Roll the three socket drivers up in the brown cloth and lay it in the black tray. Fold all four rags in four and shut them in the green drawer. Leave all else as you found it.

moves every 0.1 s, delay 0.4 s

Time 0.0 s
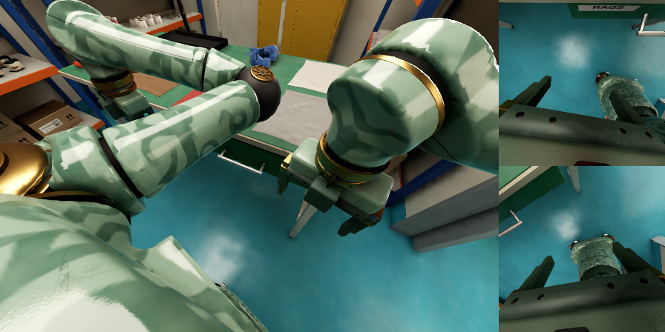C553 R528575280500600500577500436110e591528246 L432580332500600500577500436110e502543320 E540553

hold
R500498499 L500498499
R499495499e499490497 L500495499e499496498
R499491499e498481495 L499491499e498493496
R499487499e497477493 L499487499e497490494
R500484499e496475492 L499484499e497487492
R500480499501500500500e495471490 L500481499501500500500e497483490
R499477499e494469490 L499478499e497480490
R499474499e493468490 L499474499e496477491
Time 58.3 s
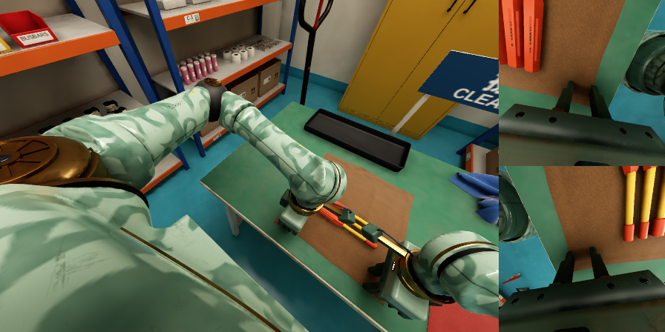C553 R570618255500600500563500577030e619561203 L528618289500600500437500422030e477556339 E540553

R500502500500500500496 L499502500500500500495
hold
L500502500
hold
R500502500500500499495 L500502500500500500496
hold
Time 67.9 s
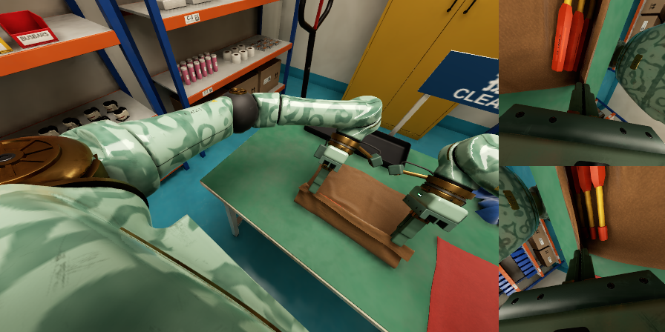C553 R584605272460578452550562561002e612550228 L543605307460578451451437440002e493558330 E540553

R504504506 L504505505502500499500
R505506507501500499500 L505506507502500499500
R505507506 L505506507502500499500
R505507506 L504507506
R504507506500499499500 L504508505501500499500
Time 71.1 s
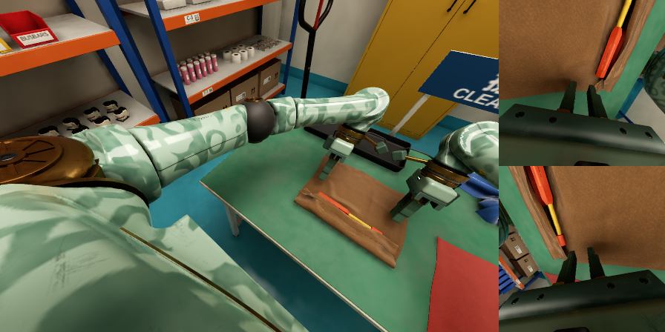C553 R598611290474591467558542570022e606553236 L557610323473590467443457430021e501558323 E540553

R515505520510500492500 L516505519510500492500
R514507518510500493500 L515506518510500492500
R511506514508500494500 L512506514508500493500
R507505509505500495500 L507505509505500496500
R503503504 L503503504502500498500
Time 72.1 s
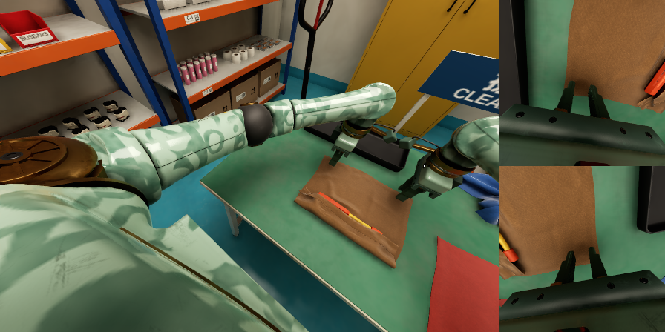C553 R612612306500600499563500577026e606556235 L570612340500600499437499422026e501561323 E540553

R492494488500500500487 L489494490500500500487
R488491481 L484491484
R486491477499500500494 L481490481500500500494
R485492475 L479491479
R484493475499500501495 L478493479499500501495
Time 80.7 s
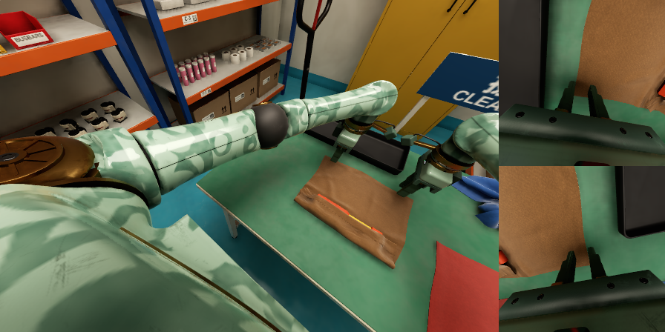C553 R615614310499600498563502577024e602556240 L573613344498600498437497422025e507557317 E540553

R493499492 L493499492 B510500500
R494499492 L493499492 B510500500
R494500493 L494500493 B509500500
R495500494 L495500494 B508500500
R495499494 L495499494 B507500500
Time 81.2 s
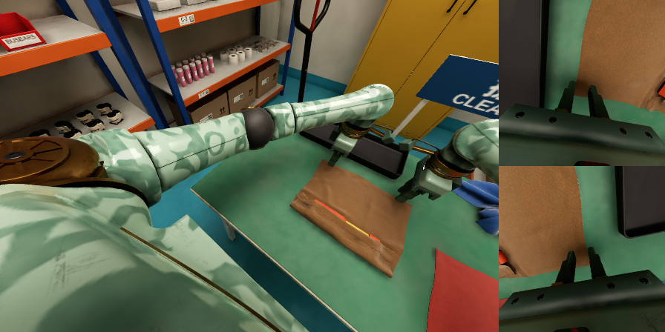C553 R612613305499600498563502577024e606557235 L569613340498600498437498422025e501563321 E540553

R496499495 L496499495 B505500500
R497500497 L497499497 B503500500
R498499498 L498499498 B502500500
hold
hold
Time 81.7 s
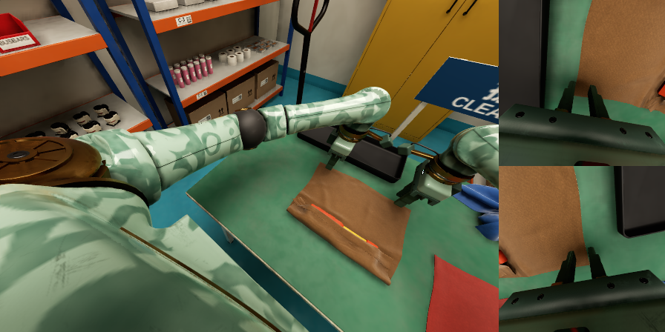C553 R609613302499600498563502577024e608557231 L567613336498600498437497422025e497565324 E540553

hold
hold
R500502500 L500501500
R501504500 L500504500
R501507499 L501507500
R501508499 L501508501
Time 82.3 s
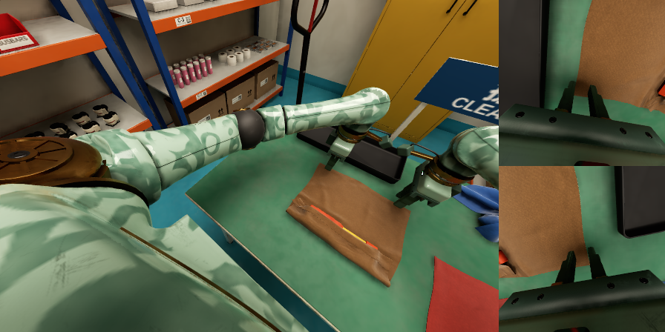C553 R609613302498600498563502577024e609558231 L566613336498600498437497422025e497566325 E540553

R501506500 L501506501
R501504500 L500504501
hold
hold
hold
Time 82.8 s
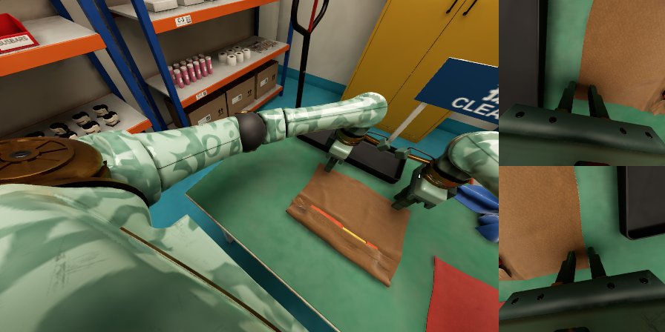C553 R609617301498600498563502577024e608559231 L567616336498600498437497422025e497567324 E540553

R500500500
R500501500 L500501499
R499502499 L500502499
R499502499 L500502499
R500502500 L499502500
R500502500 L499502500
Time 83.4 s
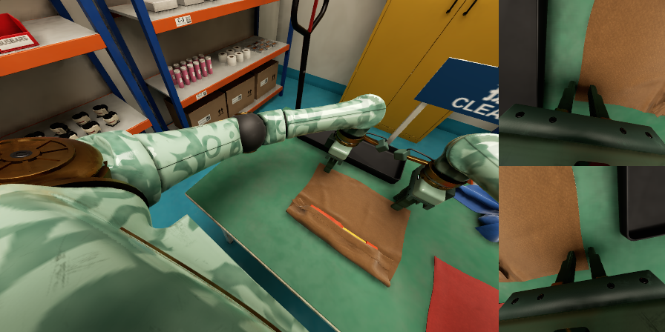C553 R610618302498600498563502577024e608560231 L567617336498600498437497422025e497567323 E540553

L499503500
R500502500
R499502499499500500497 L499502499500500500496
hold
R498502498500500500492 L498502498500500500495
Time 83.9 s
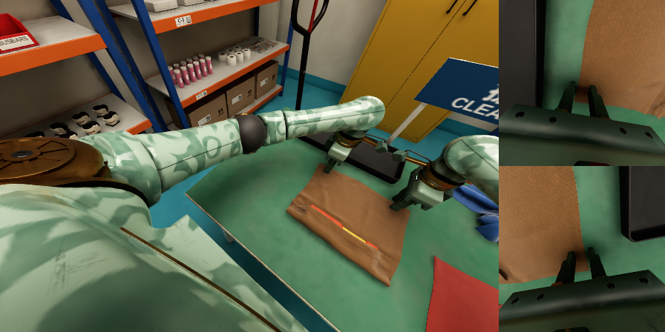C553 R610619302498600498563502577024e608560231 L567618336498600498437497422025e498568323 E540553

R498502497 L497502497
R498502497500500500496 L497502498500500500496
R498502497 L498502498
R498502497500500500494 L498502497500500500494
R497502496500500500494 L496503495500500500494
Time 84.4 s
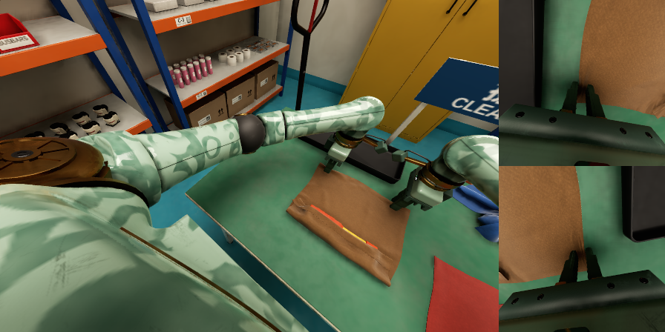C553 R609619301498600498563503577016e608560231 L567618336498600498437497423016e497568323 E540553

R497502496500500500495 L496502496
L497502498500500500495
hold
hold
R499496498 L499496499
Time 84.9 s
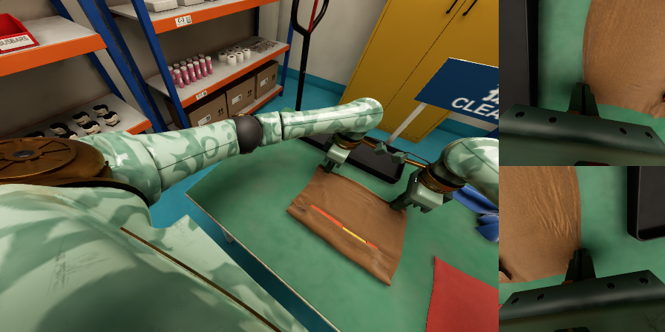C553 R608619300498600498563502578002e609561229 L565618334499600498437498422003e495569324 E540553

R498488497 L498489498
R496479496 L496480496
R494474494500500499500 L494475494
R494473493 L494473494500500501500
R494474492 L494473493
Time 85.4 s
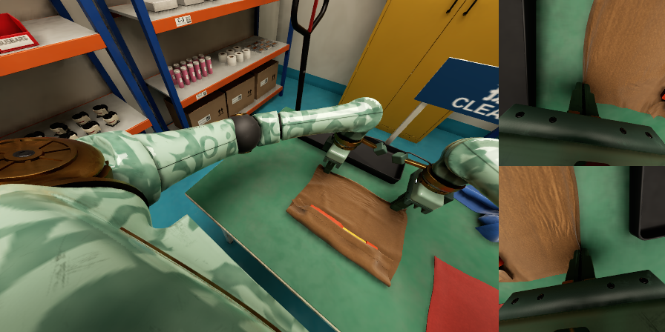C553 R607617299498600498563503578002e609560228 L565617334499600498437498422002e494569324 E540553

R493474491 L493474491
R491474489 L490475489
R490476487 L489476488
R489478486 L489477487
R488479485 L488478485
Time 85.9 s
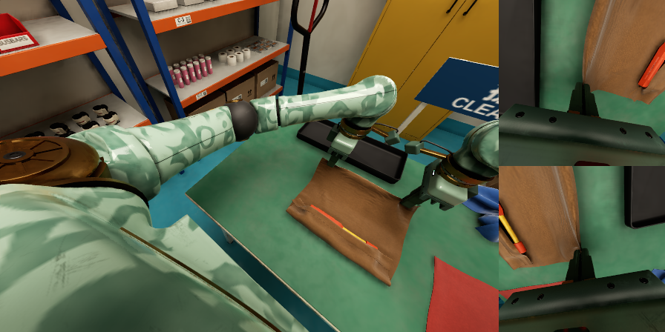C553 R604604296499600499563502578002e612553226 L562603331499600499437498422002e492563329 E540553

R487480483 L486480484
R486483482 L485483482
R485485481 L484485482
R484487480 L484487481499500501500
R484489479498500501500 L483489479e493491505
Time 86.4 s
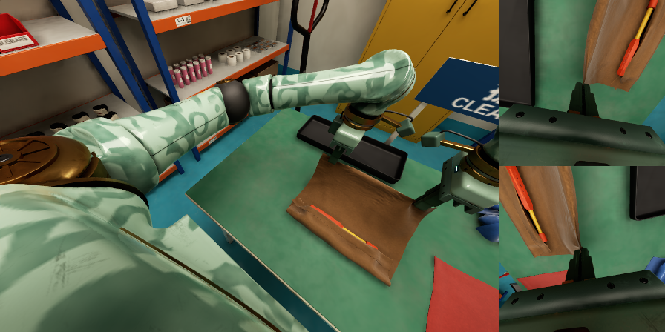C553 R598592289499600499563501577002e616545221 L556591323499600499437498422002e488554334 E540553

R483491478 L482490479499500501500e493492504
R483492478 L481492479e493492504
R482494478 L481494479499500501500
R482497477 L481497478
R482500477498500501500 L482500478499500501500
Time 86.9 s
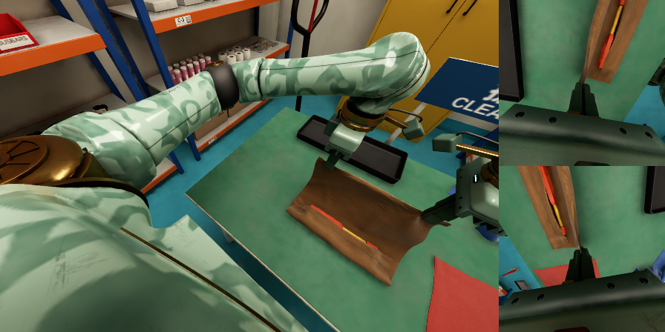C553 R590584278498600498563503577002e619538215 L548584313498600498437498423002e484547337 E540553

R483503477 L481502478498500502500
R483506478498500501500 L481505478
R483508478498500501500 L482508479499500502500
R483510478498500502500e501507495 L482510480498501502500e498509500
R484512479498500502500e501510495 L482512480e498512499
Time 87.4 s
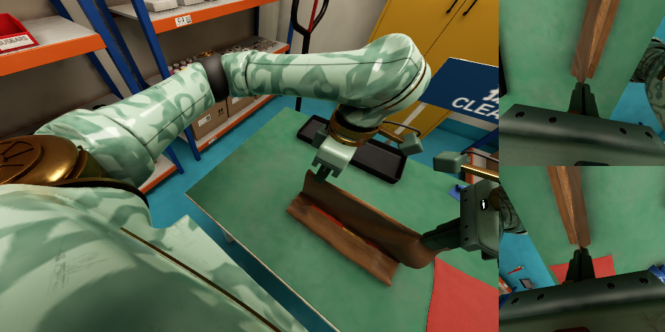C553 R580583266497600497563504578002e620535209 L538582301497600497437496423002e480544339 E540553

R485515481497500501500e501510497 L484515481498500502500e499512499
R486517482497500501500 L485517482498500502500e500514498
R488520484498500502500 L486520484498500502500
R489522485498500502500 L487522486498500502500
R490524486498500501500 L489524487498500502500
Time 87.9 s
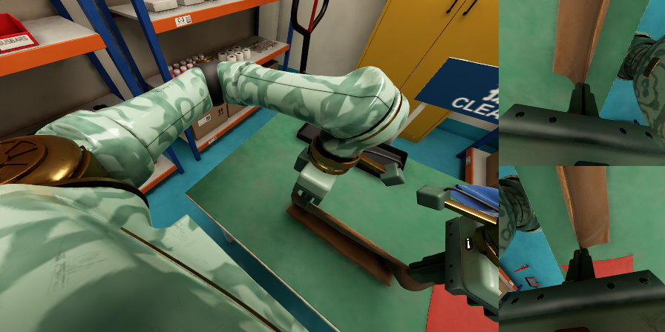C553 R571588255495600494563508577002e621537205 L529587290495600494437492423002e479546340 E540553

R491525488498500501500 L490525489
R493526491 L492526491499500501500
R496527494499500500500 L494527494499500501500e494526494
R498528497499500500500 L497528497e493527493
R500528499 L499528500e493525493
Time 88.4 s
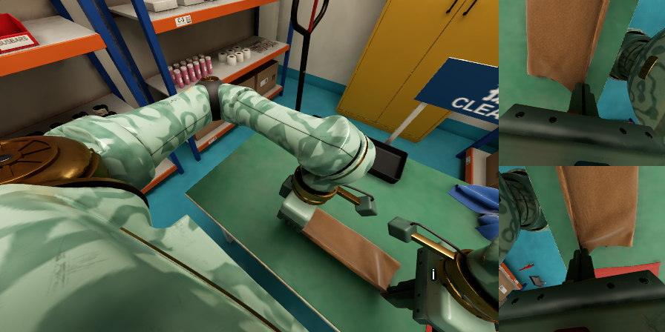C553 R564599247492599490563513577002e621545204 L522599282492599490437487423002e478555339 E540553

R501523500 L500522501e494519494
R501516500 L501515501
R501508500 L500508502
hold
L500501501
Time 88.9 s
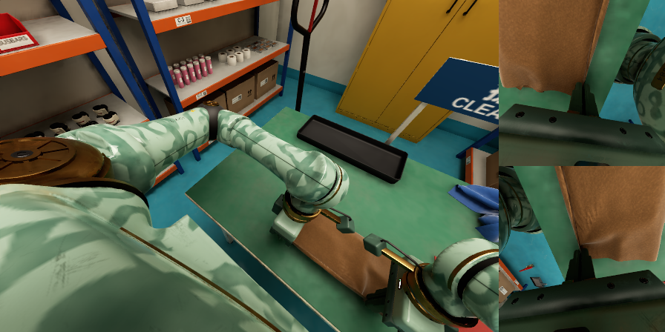C553 R562614245491599489563515577002e620555203 L520613280491599489437485423002e475568335 E540553

hold
R500500500500500500500 L500499500500500500500
L499499500
hold
hold
hold
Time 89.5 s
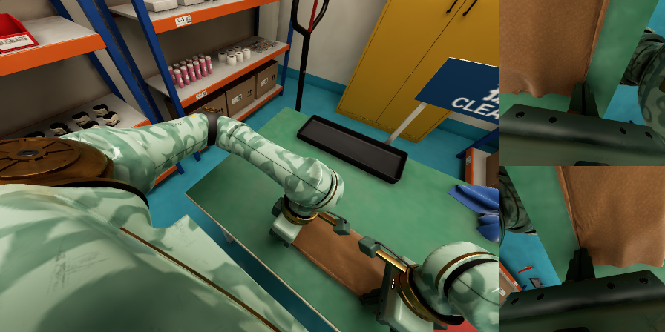C553 R563617245491599489563514577002e619558202 L521616280491599489437486423002e473572334 E540553

R500500499500500500510 L500500500500500500510
hold
R500500500
hold
hold
hold
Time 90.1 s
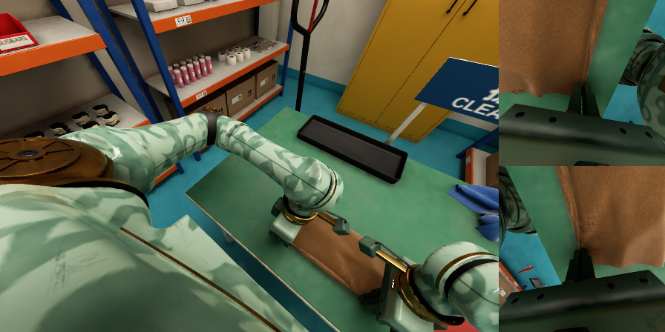C553 R563617245491599489563514577004e619558202 L520616280491599488437486423012e473572334 E540553

L500500500
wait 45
R498499497497500502500 L497499496498500503500
R496497494495500503509 L495496493496500505509
R497490495495500503500 L497490495496500504500
R498484499497500501510 L500485497498500502510
